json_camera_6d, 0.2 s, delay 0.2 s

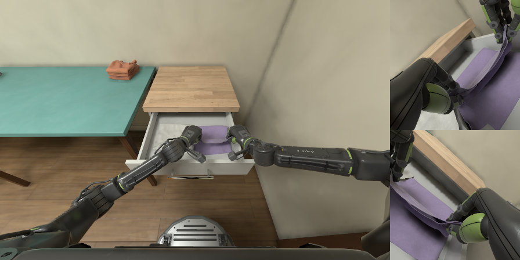R 172 38 652, -12 26 96, -25 -94 23, 0, tips 17 39 125, 22 51 126, 4 45 125, -13 47 122, -27 49 109. L 19 43 664, 21 28 94, -41 90 -18, 0, tips 15 -37 125, 21 -51 126, 4 -48 126, -12 -47 121, -28 -49 109. Base. Head 0 48. Camera 1255, 0 -67 -74
{"right": {"position": [0.172, 0.038, 0.652], "rotation": [-0.962, 0.208, -0.177, -0.245, -0.943, 0.226], "gripper": 0.000, "thumb": [0.017, 0.039, 0.125], "index": [0.022, 0.051, 0.126], "middle": [0.004, 0.045, 0.125], "ring": [-0.013, 0.047, 0.122], "little": [-0.027, 0.049, 0.109]}, "left": {"position": [0.019, 0.043, 0.664], "rotation": [0.889, 0.342, -0.306, -0.406, 0.896, -0.178], "gripper": 0.000, "thumb": [0.015, -0.037, 0.125], "index": [0.021, -0.051, 0.126], "middle": [0.004, -0.048, 0.126], "ring": [-0.012, -0.047, 0.121], "little": [-0.028, -0.049, 0.109]}, "base": [0.000, 0.000, 0.000], "head": [0.001, 0.837]}

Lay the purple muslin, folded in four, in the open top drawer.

{"right": {"position": [0.173, 0.042, 0.651], "rotation": [-0.962, 0.208, -0.177, -0.246, -0.942, 0.227], "gripper": 0.000, "thumb": [0.016, 0.048, 0.122], "index": [0.021, 0.043, 0.122], "middle": [0.004, 0.044, 0.124], "ring": [-0.013, 0.047, 0.122], "little": [-0.027, 0.050, 0.109]}, "left": {"position": [0.018, 0.049, 0.663], "rotation": [0.885, 0.345, -0.313, -0.413, 0.892, -0.185], "gripper": 0.000, "thumb": [0.017, -0.058, 0.117], "index": [0.020, -0.039, 0.121], "middle": [0.005, -0.042, 0.123], "ring": [-0.012, -0.047, 0.121], "little": [-0.028, -0.049, 0.109]}, "base": [0.000, 0.000, 0.000], "head": [0.002, 0.837]}
